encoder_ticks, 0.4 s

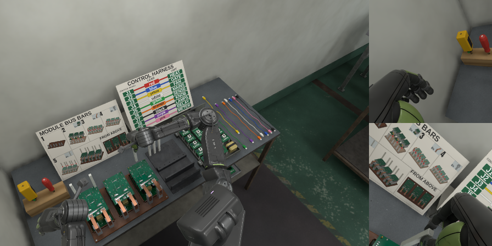R joints 127 67 -114 115 70 -90 84, 468 -364 243, 0 0 -100, 77 -64 0, 0, tips 15 36 125, 16 57 126, 7 45 63, -10 43 56, -22 42 51. L joints 119 23 -86 85 80 -94 67, 539 79 380, 0 0 -100, -99 -14 0, 65, tips 15 -6 124, 21 -87 125, 4 -87 125, -13 -87 122, -28 -90 109. Torso joints 401. Base. Camera 92 278 1339, 13 -62 -78, -96 -27 5
3489,2809,752,3358,2843,1025,3007,0,15,36,125,16,57,126,7,45,63,-10,43,56,-22,42,51,3396,2315,1070,3013,2959,975,2815,65,15,-6,124,21,-87,125,4,-87,125,-13,-87,122,-28,-90,109,401,0,0,2048

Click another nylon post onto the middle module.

3424,2599,773,3228,2876,1050,3096,0,16,50,120,18,44,121,7,45,63,-10,43,56,-21,42,51,3397,2315,1071,3014,2959,974,2816,66,15,-6,124,21,-87,125,4,-87,125,-13,-87,122,-27,-89,109,401,0,0,2048
